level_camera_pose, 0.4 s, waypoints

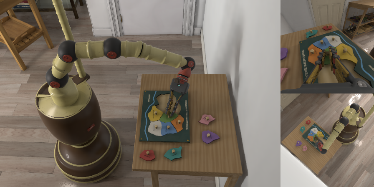R 69 1190 845, -39 55 -74, -88 0 47, 13. Camera 1239, -6 77 64, 100 8 0
R517798461461555426412500547013

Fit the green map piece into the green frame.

R517798461461555426412500547028
